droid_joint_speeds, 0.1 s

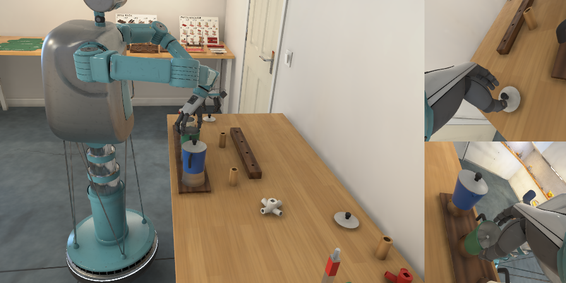R joints 97 19 -108 90 112 -103 -147, 389 -148 957, -1 1 -100, -80 -60 0, 79, tips 15 0 124, 21 94 125, 4 94 125. L joints 94 52 -124 92 71 -19 22, 529 269 862, 0 0 -100, -84 54 0, 40, tips 15 -20 124, 21 -74 125, 4 -74 125. Torso joints 340. Base. Camera 281 -1303 1532, 15 87 -48, 99 -14 5

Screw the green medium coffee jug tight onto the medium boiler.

[-0.11, -0.03, -0.03, -0.08, -0.09, 0.06, -0.04, 0.26, 0.000, 0.000, 0.000, 0.000, -0.019, 0.000, 0.000, -0.019, 0.000, 0.00, 0.00, 0.00, 0.00, 0.00, 0.00, 0.00, 0.59, 0.000, 0.000, 0.000, 0.000, 0.000, 0.000, 0.000, 0.000, 0.000, 0.000, 0.000, 0.000, 0.00]
